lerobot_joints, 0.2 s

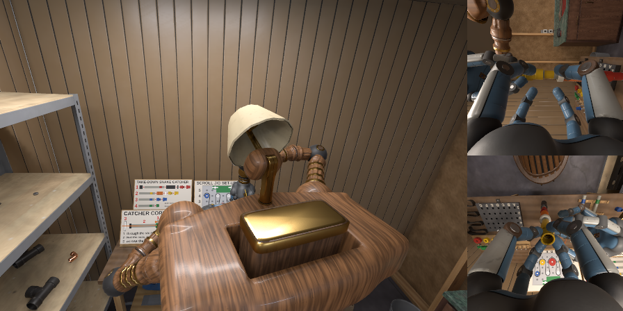R joints 45 106 -74 139 113 -86 66, 408 -90 412, -1 3 -100, 87 50 0, 19, tips 0 -20 177, 25 -8 179, 10 19 177, -13 6 175. L joints 58 48 -91 116 134 -69 -27, 425 -43 351, -50 -86 0, -61 36 -70, 58, tips 0 39 179, 39 0 179, 0 -39 179, -39 0 179. Torso joints 433. Base. Camera -453 298 1127, 86 -33 -39, -33 -94 5
{"right_j1.pos": 44.6, "right_j2.pos": 106.2, "right_j3.pos": -74.4, "right_j4.pos": 138.9, "right_j5.pos": 112.5, "right_j6.pos": -86.2, "right_j7.pos": 66.4, "right_grip.pos": 10, "right_thumb_x.pos": 0.0, "right_thumb_y.pos": -19.7, "right_thumb_z.pos": 177.0, "right_index_x.pos": 24.7, "right_index_y.pos": -8.1, "right_index_z.pos": 179.4, "right_middle_x.pos": 10.4, "right_middle_y.pos": 18.8, "right_middle_z.pos": 177.4, "right_ring_x.pos": -12.5, "right_ring_y.pos": 5.8, "right_ring_z.pos": 175.0, "left_j1.pos": 57.8, "left_j2.pos": 47.7, "left_j3.pos": -90.5, "left_j4.pos": 115.9, "left_j5.pos": 133.9, "left_j6.pos": -69.1, "left_j7.pos": -26.9, "left_grip.pos": 30, "left_thumb_x.pos": 0.0, "left_thumb_y.pos": 38.6, "left_thumb_z.pos": 178.7, "left_index_x.pos": 38.7, "left_index_y.pos": 0.3, "left_index_z.pos": 178.7, "left_middle_x.pos": 0.0, "left_middle_y.pos": -38.6, "left_middle_z.pos": 179.0, "left_ring_x.pos": -38.9, "left_ring_y.pos": 0.2, "left_ring_z.pos": 178.7, "t1.pos": 433.2, "forward.pos": 0.0, "left.pos": 0.0, "turn_left.pos": 0.0}

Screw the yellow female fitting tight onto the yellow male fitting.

{"right_j1.pos": 44.9, "right_j2.pos": 106.0, "right_j3.pos": -74.6, "right_j4.pos": 139.0, "right_j5.pos": 112.2, "right_j6.pos": -86.2, "right_j7.pos": 66.2, "right_grip.pos": 2, "right_thumb_x.pos": 0.0, "right_thumb_y.pos": 2.1, "right_thumb_z.pos": 163.1, "right_index_x.pos": -13.6, "right_index_y.pos": -0.2, "right_index_z.pos": 153.9, "right_middle_x.pos": -0.3, "right_middle_y.pos": -14.5, "right_middle_z.pos": 153.6, "right_ring_x.pos": 13.7, "right_ring_y.pos": 0.0, "right_ring_z.pos": 154.9, "left_j1.pos": 57.8, "left_j2.pos": 47.7, "left_j3.pos": -90.5, "left_j4.pos": 115.9, "left_j5.pos": 133.9, "left_j6.pos": -69.1, "left_j7.pos": -26.9, "left_grip.pos": 30, "left_thumb_x.pos": 0.0, "left_thumb_y.pos": 39.4, "left_thumb_z.pos": 177.9, "left_index_x.pos": 38.9, "left_index_y.pos": 0.4, "left_index_z.pos": 178.8, "left_middle_x.pos": 0.2, "left_middle_y.pos": -38.5, "left_middle_z.pos": 178.8, "left_ring_x.pos": -39.5, "left_ring_y.pos": 0.0, "left_ring_z.pos": 178.7, "t1.pos": 433.0, "forward.pos": 0.0, "left.pos": -0.2, "turn_left.pos": 0.0}
